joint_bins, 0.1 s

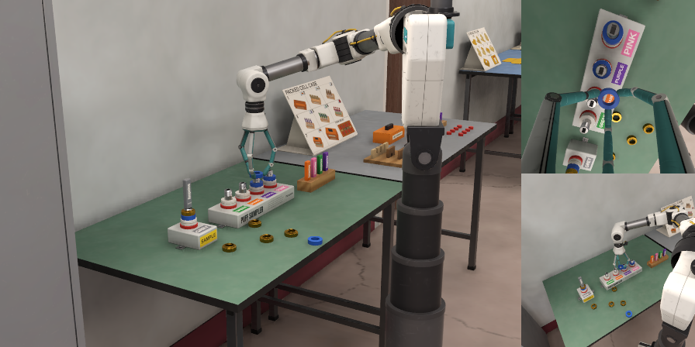R joints 61 63 -77 91 -104 77 66, 490 -344 131, 0 0 -100, -79 62 0, 37, tips 0 -24 199, 22 13 199, -22 13 199. Torso joints 473. Base. Camera 181 1844 795, 13 -95 -29, -99 -13 -2

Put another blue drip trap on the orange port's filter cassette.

128 123 128 122 127 128 127 32 128 128 128 128 128 128 128 128 128 128 128 128 128
